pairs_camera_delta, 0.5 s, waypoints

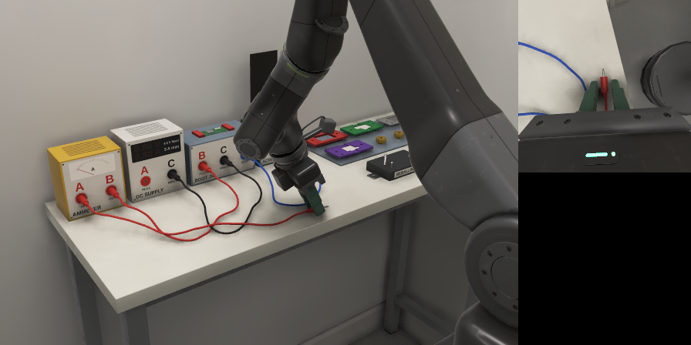R 108 64 1105, 39 75 54, 41 38 -83, 22. Camera 535, 0 -91 -42

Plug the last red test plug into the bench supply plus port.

position x=+0 y=+0 z=+0 rotation rx=+0.0 ry=+0.0 rz=+0.1 grip=-22
